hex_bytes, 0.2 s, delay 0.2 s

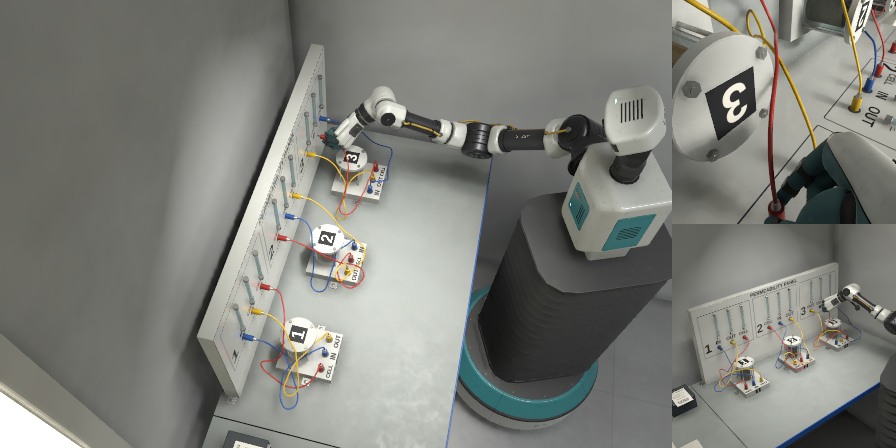R -48 1573 1312, -77 50 39, -27 30 -92, 2, tips 16 35 125, 16 60 125, 7 45 62, -10 43 56, -22 42 51. Base. Camera 1762, -1 85 53, 100 1 0

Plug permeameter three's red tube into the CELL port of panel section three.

7F28028127E88357ECFF1800800800800800800800800800800800800800800800800800800
